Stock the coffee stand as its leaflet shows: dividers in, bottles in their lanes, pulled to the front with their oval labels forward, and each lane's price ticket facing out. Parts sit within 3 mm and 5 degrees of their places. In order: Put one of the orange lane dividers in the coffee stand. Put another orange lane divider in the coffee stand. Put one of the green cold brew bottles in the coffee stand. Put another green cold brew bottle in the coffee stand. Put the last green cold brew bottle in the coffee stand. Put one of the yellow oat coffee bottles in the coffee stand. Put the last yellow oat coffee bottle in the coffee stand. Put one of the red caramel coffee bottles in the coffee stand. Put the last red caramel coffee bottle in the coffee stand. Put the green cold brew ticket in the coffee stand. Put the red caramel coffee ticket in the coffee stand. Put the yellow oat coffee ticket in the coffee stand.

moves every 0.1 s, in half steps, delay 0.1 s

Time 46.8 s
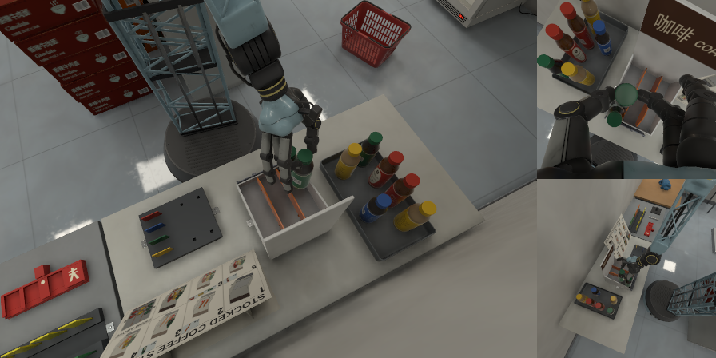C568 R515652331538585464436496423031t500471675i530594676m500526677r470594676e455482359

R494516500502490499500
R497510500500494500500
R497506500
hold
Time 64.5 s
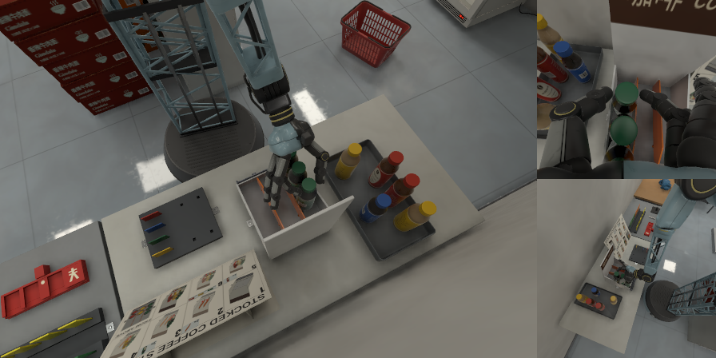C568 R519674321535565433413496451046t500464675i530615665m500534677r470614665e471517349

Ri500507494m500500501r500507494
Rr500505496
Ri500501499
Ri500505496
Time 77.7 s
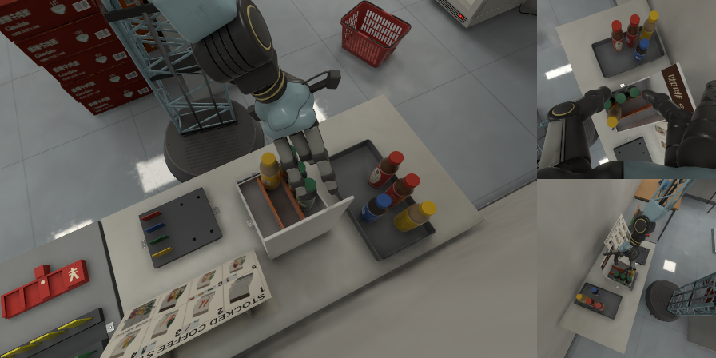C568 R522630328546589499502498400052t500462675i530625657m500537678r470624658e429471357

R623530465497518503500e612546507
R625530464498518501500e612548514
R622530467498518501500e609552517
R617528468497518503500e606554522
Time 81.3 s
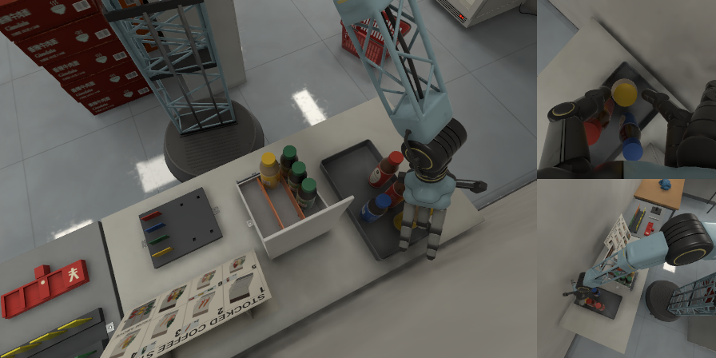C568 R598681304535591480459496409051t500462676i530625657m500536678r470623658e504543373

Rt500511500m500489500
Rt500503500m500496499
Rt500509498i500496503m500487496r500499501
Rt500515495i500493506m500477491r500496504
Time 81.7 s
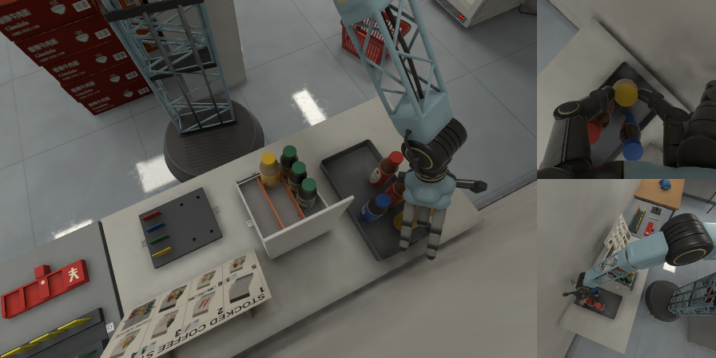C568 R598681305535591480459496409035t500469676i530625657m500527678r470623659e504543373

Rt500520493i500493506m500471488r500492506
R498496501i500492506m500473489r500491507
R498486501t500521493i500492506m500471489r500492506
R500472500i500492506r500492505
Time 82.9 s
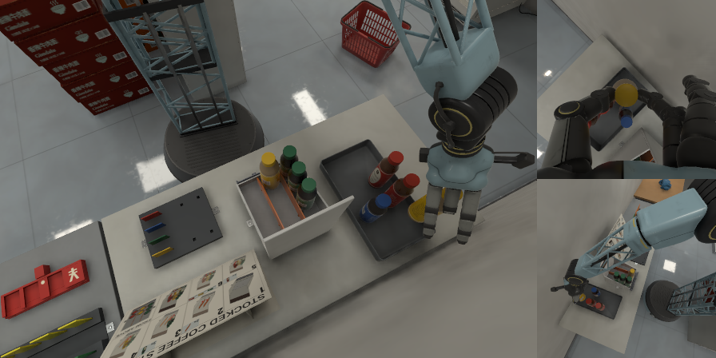C568 R596648305537591481463496407031t500471675i530598675m500525677r470603673e499517375

R440432507503482500500i500497501r500496502e434424469
R421444510501478502500e419424461
R405454513501470502500r500496502e406430452
R400460515503464500500e398440448
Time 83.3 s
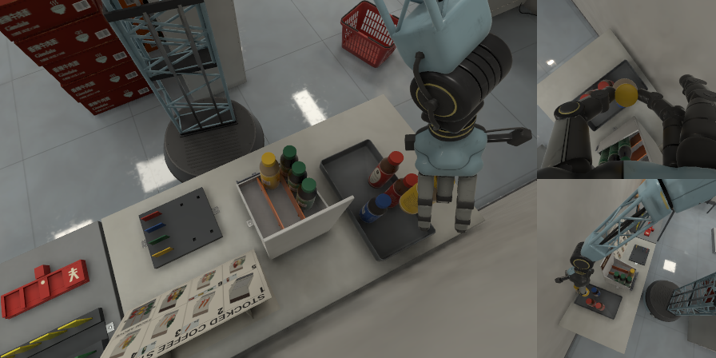C568 R582635307538591487477496403031t500471675i530595676m500525677r470599675e486500370

R398470514503460500500e400454451
R400476512503458500500e401466453
R403480512503456500500
R403480512503452500500
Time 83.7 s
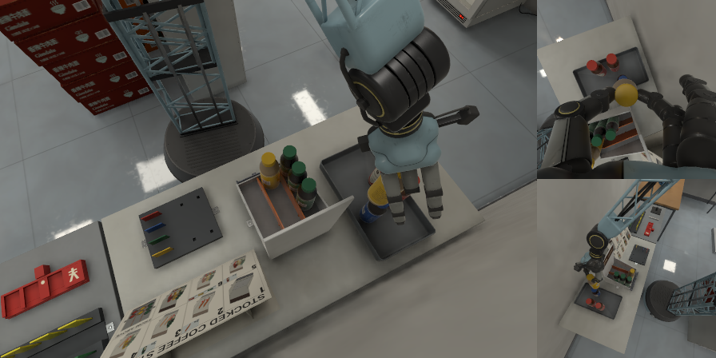C568 R561629311540592499507496400031t500471675i530595676m500525677r470597676e465488360

R401480511503448500500
R400480512503442500500
R400480512503436500500
R401480511503434500500
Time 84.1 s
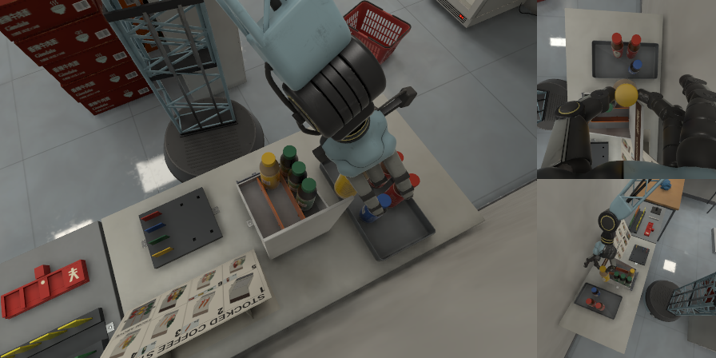C568 R539625315537592515546496411031t500471675i530595676m500525677r470597676e443485351

R407482511501434502500
R414482511501432502500
R420486511504432502500
R426494509504432502500
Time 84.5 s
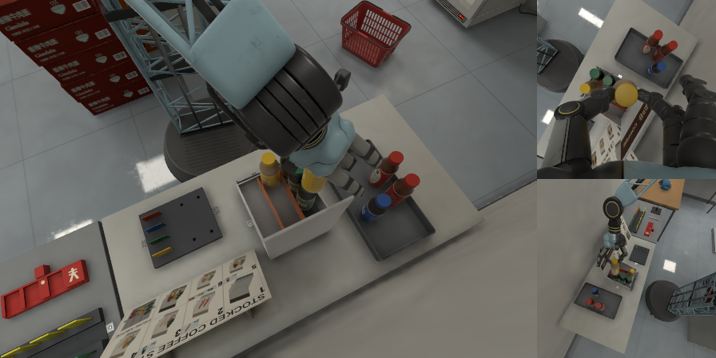C568 R520621318525592531583496445031t500471675i530595676m500525677r470597676e428485346

R434506509501434502500
R446520507501436502500
R457536508501436502500
R469558503501436502500
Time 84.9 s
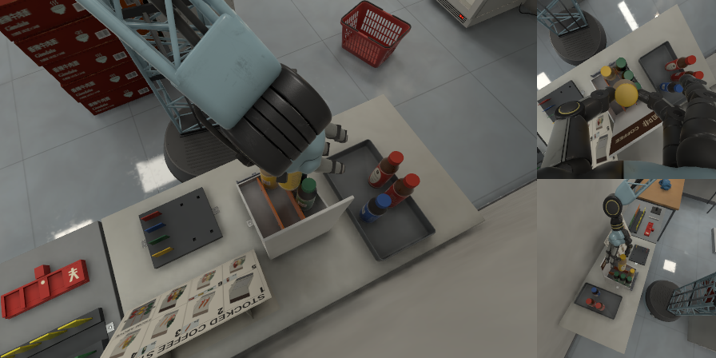C568 R506623320507591540599496490031t500471675i530595676m500525677r470597676e423490343

R479572503500438503500e531566471
R487580503500442503500e537568473
R491580505500450503500
R494570502500460500500
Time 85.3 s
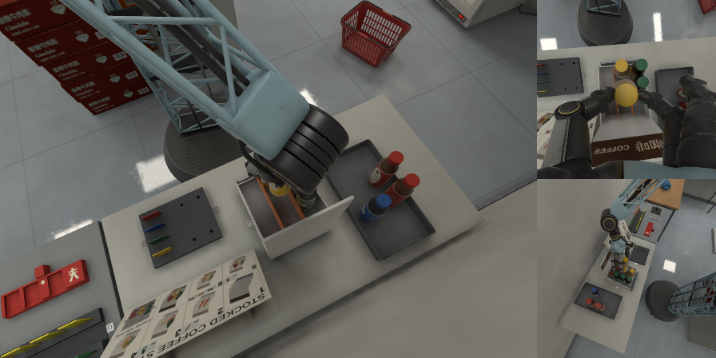C568 R501639320488591540594497534031t500471675i530595676m500525677r470597676e428502337

R498556501500468500500
R500540500498476501500
R501528502498484501500
R501516502497492500500
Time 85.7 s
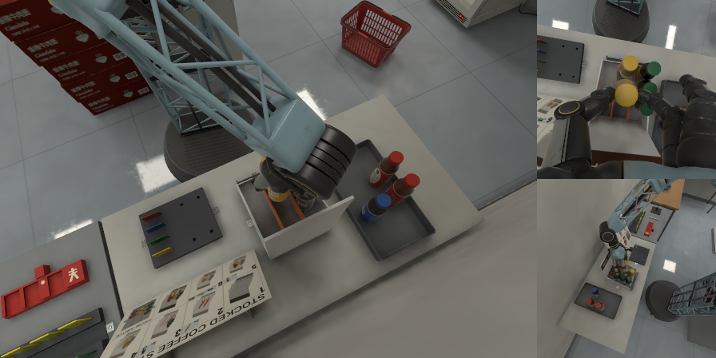C568 R501651320480591536584497554031t500471675i530595676m500525677r470597676e435512335

R498508501499496498500
hold
R500500500500498500500
hold
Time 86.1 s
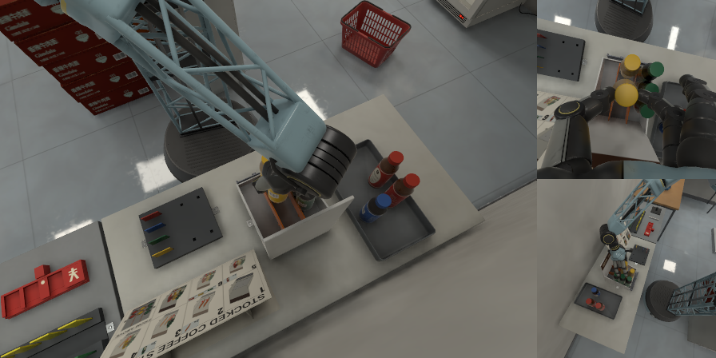C568 R501653321479591535582497557031t500471675i530595676m500525677r470597676e436514334

hold
hold
hold
R500512503
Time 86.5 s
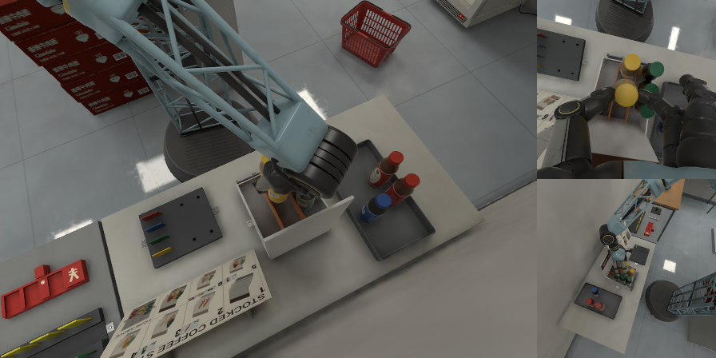C568 R501653321479591535582497557031t500471675i530595676m500525677r470597676e437514334

R500528506502500499500
R498546507
R495556507500500497500
R497554508
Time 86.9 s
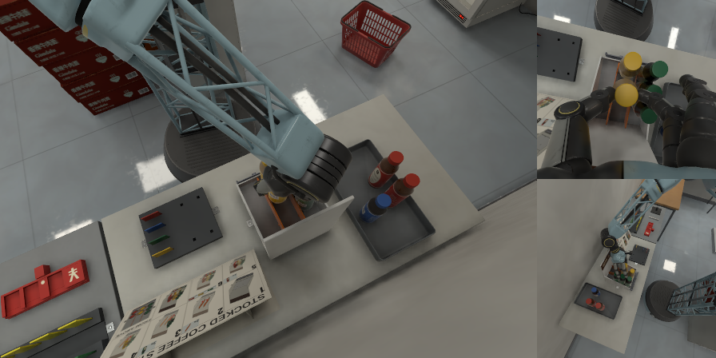C568 R500661322479591536582496557031t500471675i530595676m500525677r470597676e438518333

R498542507
R498528504
R498516501
R497506500
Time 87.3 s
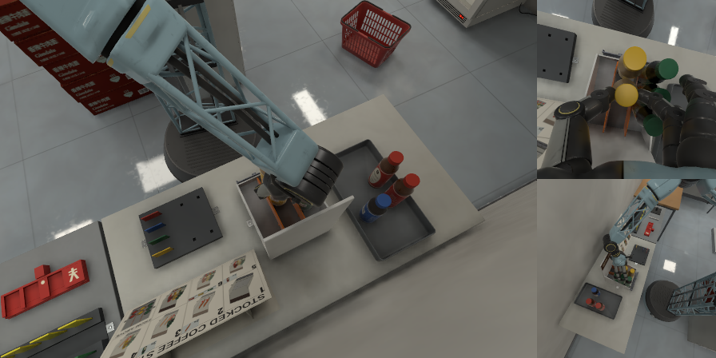C568 R500669323480591536582496557031t500471675i530595676m500525677r470597676e439525332

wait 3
R498502501t500510497m500484495
Rt500499500m500499500
Rm500501500
hold
Rt500499500
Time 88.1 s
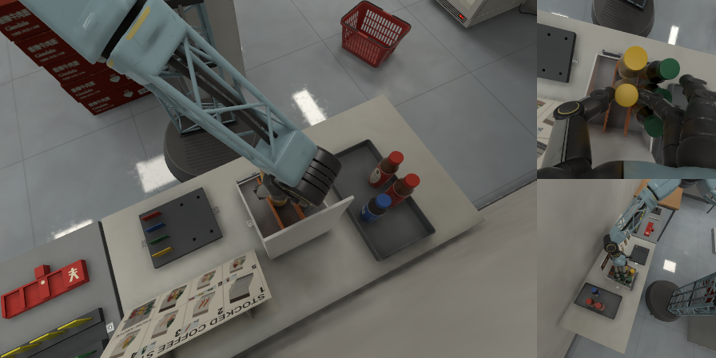C568 R500670323480591536582496557034t500470675i530595676m500527678r470597676e439525332

Rm500500499
Rt500495500i500502499m500504500r500502499
Rt500493500i500515492m500507500r500514492
R500500500t500494500i500520489r500520488
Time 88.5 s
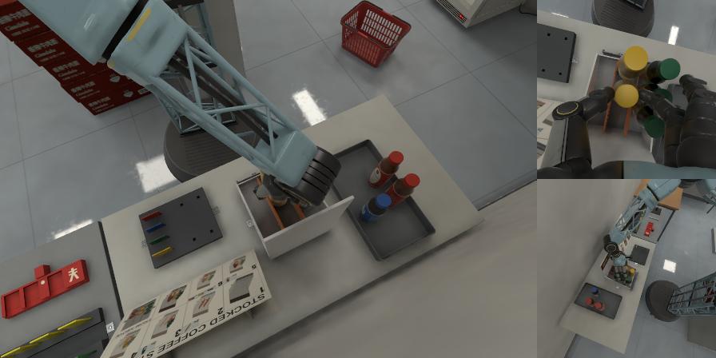C568 R500670323480591536582496557039t500467675i530596676m500530677r470598675e439525332

Rt500498500i500520488m500503500r500520487
Ri500516489r500513490
Ri500511492r500508493
Rr500505496
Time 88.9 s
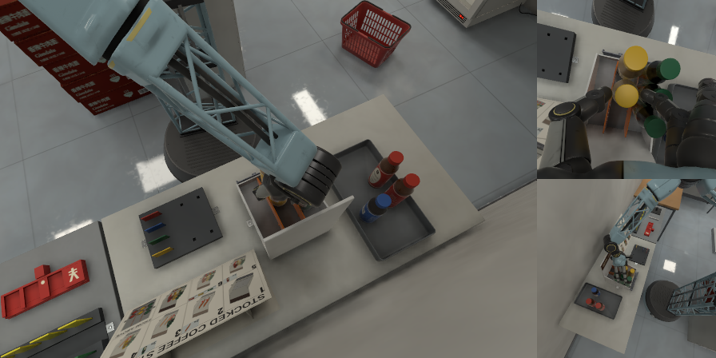C568 R500670323480591536582496557048t500463675i530620661m500534678r470619662e439525332

Ri500503497
Rm500500501
R500490500t500498500i500503497m500502500r500503497
R500474500i500504496m500502500e490486501
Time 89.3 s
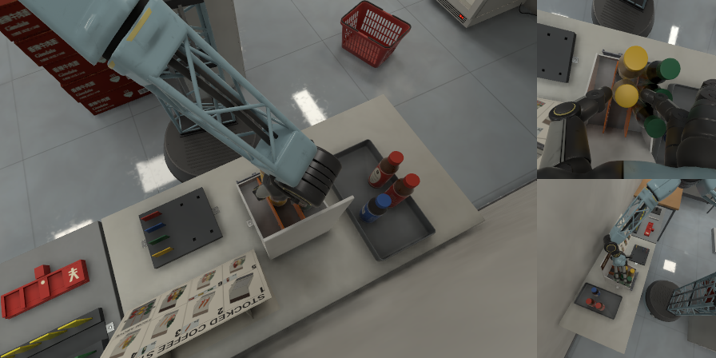C568 R500670323480591536582496557048t500464675i530622660m500534678r470623658e439525332

R501458502501510502500m500502500r500501499
R505452503501526502500
R518456508503542500500
R530468519504556499500i500503497
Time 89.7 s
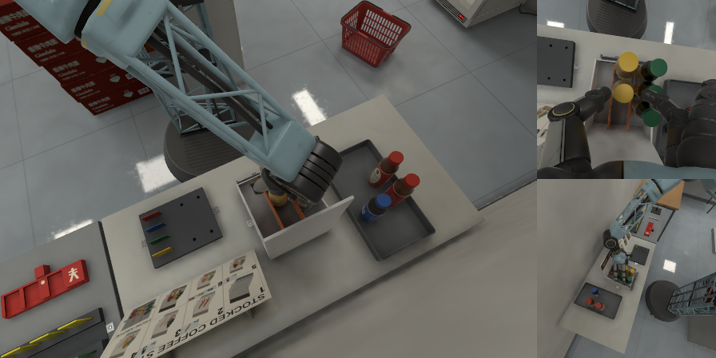C568 R501661324484591538589496546051t500462675i530622660m500536678r470625657e436520332

R539480527506564498500
R544490533506568498500
R548498535507570499500i500505496
R551502535506570498500
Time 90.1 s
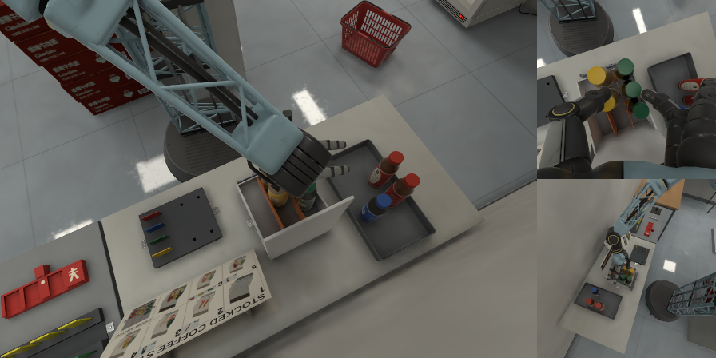C568 R510658330505590544600495499051t500462675i530621660m500536678r470625657e432515333

R553506537505570496500i500503497
R551506535505570496500
R552504529505570496500
R554506522503570495500
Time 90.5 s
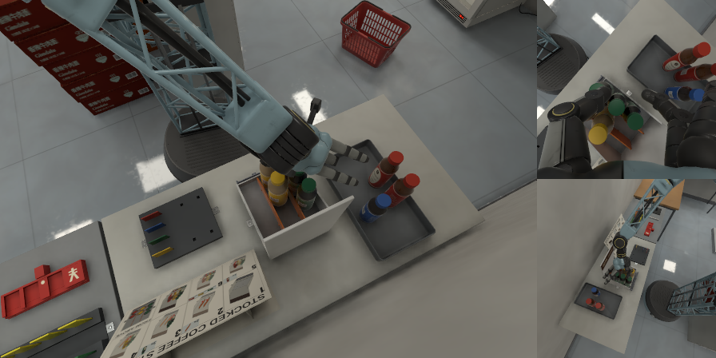C568 R522659337528588538586495448051t500462675i530625657m500536678r470625657e431511334

R555506518502570496500
R557506514502570496500
R559504510500570494500
R558506506498570494500
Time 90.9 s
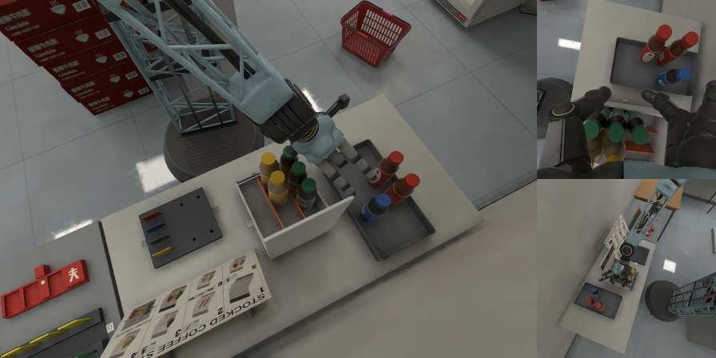C568 R535660340545587520548495412051t500462675i530625657m500536678r470625657e436506337

R558506503498570494500
R561506500498570494500
R561506495498570494500
R563504491496570495500
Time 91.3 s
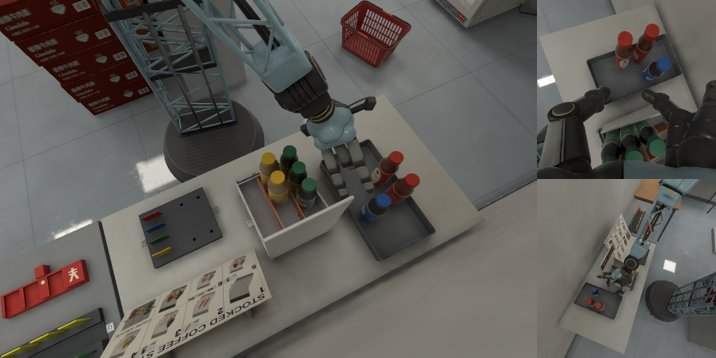C568 R548661339552585493496494400051t500462675i530625657m500536678r470625657e449504343

R565504489496570495500
R566506488495570497500
R565506484495570497500
R562504483495566497500
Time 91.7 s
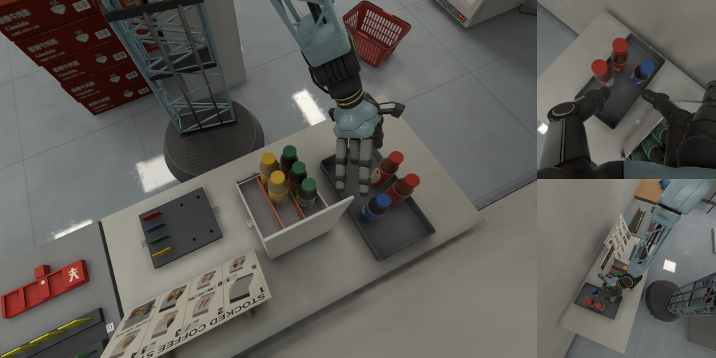C568 R562662335544583466447493416051t500462675i530625657m500536678r470625657e470505353

R564504482495566497500e592532564
R567504482495568497500e583550553
R565506481496570498500e576564545
R565508481496568498500
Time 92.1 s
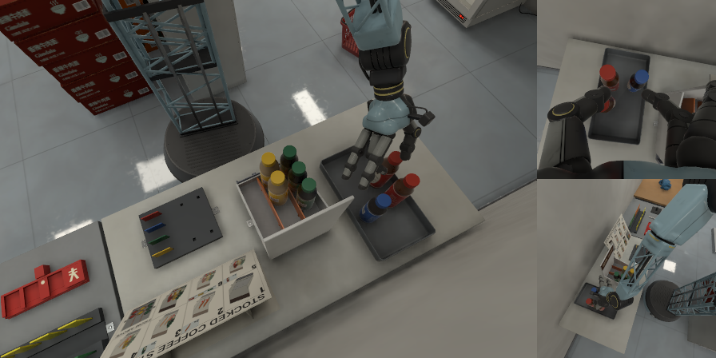C568 R575663330524581446412494453051t500462675i530625657m500536678r470625657e489512366

R562508483496564498500
R552512484496558498500
R545514485496552498500
R531516490496540498500
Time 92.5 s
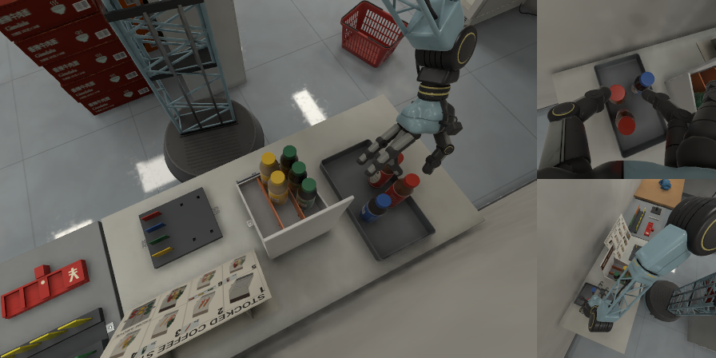C568 R587665326498580440400495497051t500462675i530625657m500536678r470625657e502529373

R517516496496526498500
R509512498496514498500
R503504497499506498500
hold
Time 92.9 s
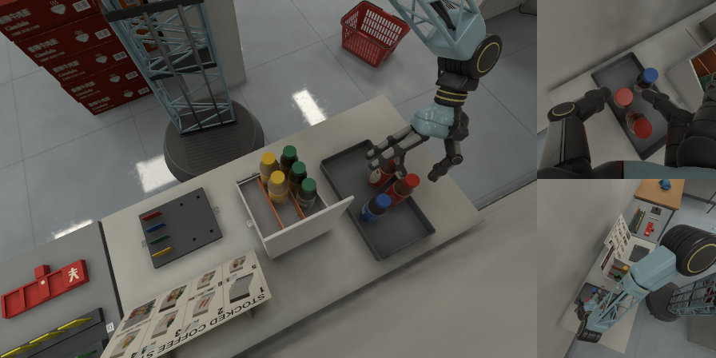C568 R591668325487579439401496516051t500462675i530625657m500536678r470625657e508543379

R500500500
hold
hold
hold
